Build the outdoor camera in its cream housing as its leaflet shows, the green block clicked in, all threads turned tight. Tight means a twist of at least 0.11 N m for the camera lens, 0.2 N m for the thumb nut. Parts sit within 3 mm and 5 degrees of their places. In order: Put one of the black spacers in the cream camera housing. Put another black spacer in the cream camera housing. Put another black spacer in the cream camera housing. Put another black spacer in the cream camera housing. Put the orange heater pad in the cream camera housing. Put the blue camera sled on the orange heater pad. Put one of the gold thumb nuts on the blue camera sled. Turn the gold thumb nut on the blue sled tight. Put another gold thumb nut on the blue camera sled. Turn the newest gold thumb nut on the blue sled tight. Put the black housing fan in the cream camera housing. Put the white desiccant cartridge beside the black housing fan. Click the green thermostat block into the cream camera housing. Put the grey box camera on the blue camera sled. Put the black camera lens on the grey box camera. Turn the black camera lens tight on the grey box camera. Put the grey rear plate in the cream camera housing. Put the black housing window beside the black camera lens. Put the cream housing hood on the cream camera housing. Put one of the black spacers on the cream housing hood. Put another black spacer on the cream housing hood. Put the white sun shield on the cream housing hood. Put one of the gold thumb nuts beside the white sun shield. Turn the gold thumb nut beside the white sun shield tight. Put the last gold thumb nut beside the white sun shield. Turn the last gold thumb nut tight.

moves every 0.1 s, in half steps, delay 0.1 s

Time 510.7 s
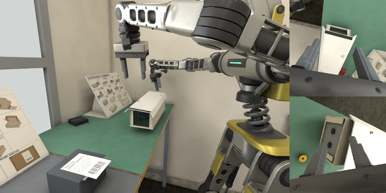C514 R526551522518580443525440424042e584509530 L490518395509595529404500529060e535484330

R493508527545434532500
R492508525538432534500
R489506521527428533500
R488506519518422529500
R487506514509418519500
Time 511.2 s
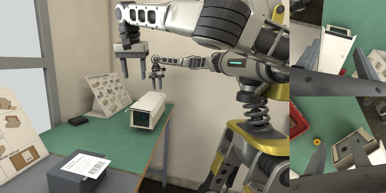C514 R524553530508599494583490446042e591505532 L490518395509595529404500529060e535484330

R489508511505416509500
R490510509501414503500
R491512507499412502500
R491512507500412500500
R489512506500412500500
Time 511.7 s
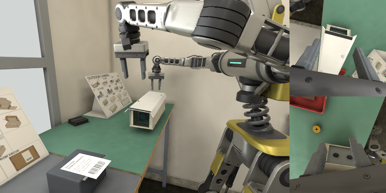C514 R521555532500600500599500512042e593504532 L490518395509595529404500529060e535484330

R488514503500412500500
R488514503500412500500
R486514503500412500500
R484516502500414500500e486504498
R483518499500414500500e486502496
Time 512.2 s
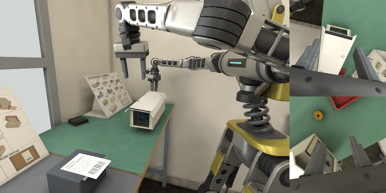C514 R517559534500600500553500585042e589507531 L491518395509595529404500529060e535484330

R484516497499412502500
R484518497500412500500
R482522497500412500500
R478528495500412500500
R476534494502412501500
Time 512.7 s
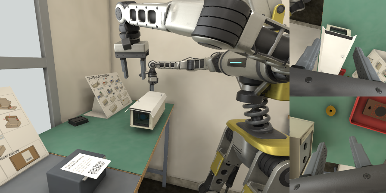C514 R513564533500600499477501597042e585508530 L490518395509595529404500529060e535484330

R475538492502412501500
R473540491499414502500
R473540491499422502500
R473538491500434500500
R480532491500452500500
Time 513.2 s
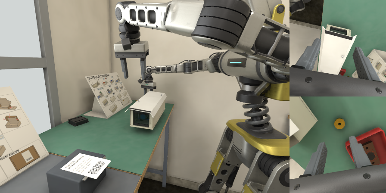C514 R507573531500600499419500558042e578513527 L490518395509595529404500529060e535484330

R486522496500468500500
R494510499500484500500
R498502499
hold
hold
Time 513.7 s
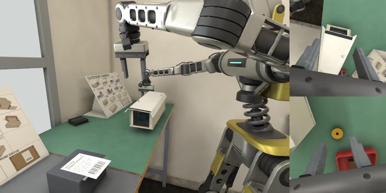C514 R503579530500600499404500529042e574516525 L490518395509595529404500529060e535484330

hold
hold
hold
R500502500
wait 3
R500514500
R501530498502500501500
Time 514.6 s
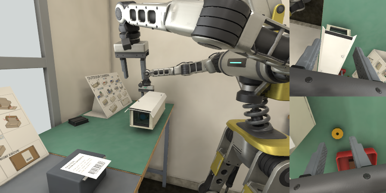C514 R503579530500600499404500529042e574516525 L490518395509595529404500529060e535484330

R499546497
R499552497
R499548497
R500534500
R500518500
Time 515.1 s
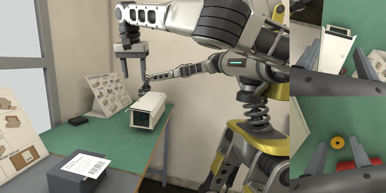C514 R503589529500600500404500529042e573519524 L490518395509595529404500529060e535484330

hold
hold
R500500500500500500475
hold
hold
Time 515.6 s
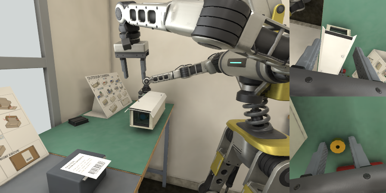C514 R503593529500600500404500529040e573520523 L490518395509595529404500529060e535484330

hold
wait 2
R500484500
R500466500500496500500
R502442494500480500500
R505422489500460500500
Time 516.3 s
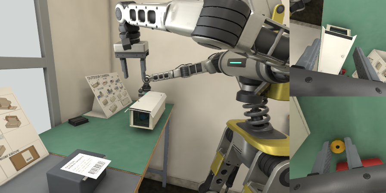C514 R503588529500600500404500527025e574519524 L490518395509595529404500529060e535484330

R507406488500446500500
R508396486500440500500
R509394484501438498500
R510396482501438498500
R514406471499436497500
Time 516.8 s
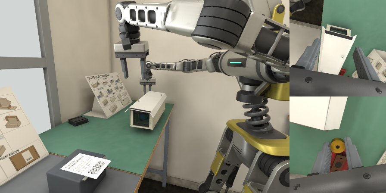C514 R505562526499600501403500476025e577511527 L490518395509595529404500529060e535484330

R523418457498432499500
R535450434500432500500
R547480416501434498500
R553498407499438497500
R551502406498440499500
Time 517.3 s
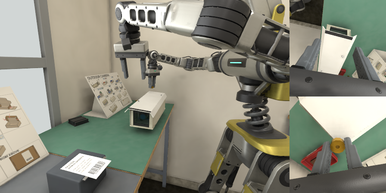C514 R514547510500600501434501424025e581507529 L491518395509595529404500529060e535484330

R548502412498442499500
R541504424498450499500e502496501
R527514453498470499500e502496501
R511522479498488499500e502498501
R503516493
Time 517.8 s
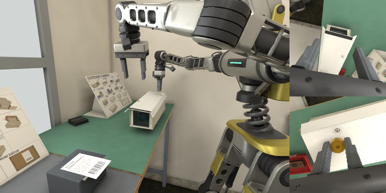C514 R524549492500600500470500405025e584506530 L490518395509595529404500529060e535484330

hold
R500500500500500500500
hold
hold
R505502498
R510504496
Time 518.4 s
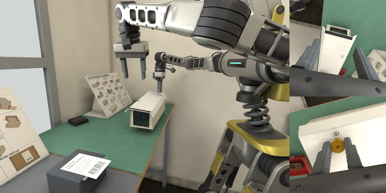C514 R524551491500600500471500404025e584506530 L490518395509595529404500529060e535484330

R512504497502500501500
R512504498
R507510499
R503516499
R501518498
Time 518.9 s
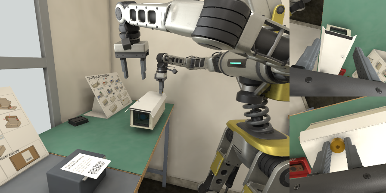C514 R527553491500600501471501404025e586506530 L491518395509595529404500529060e535484330

R500516500
hold
hold
hold
R497506501500546500500
R497506501500592500500
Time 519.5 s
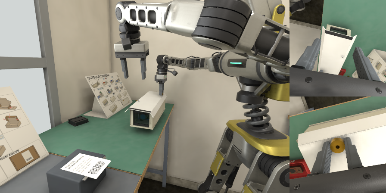C514 R527555490500600501471500404025e586506531 L491518395509595529404500529060e535484330

R497506501499612502500
R497506501499612502500
R497506501499614502500
R497506501499614502500
R497504501499614502500
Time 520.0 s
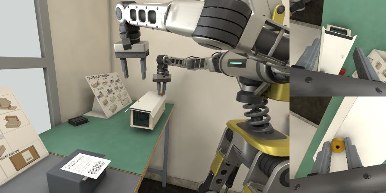C514 R527555490500600500406500466025e586506530 L491518395509595529404500529060e535484330

R497504501499614502500
R497504501499614502500
R496504500499614502500
R496504500502614501500
R496504500502614501500
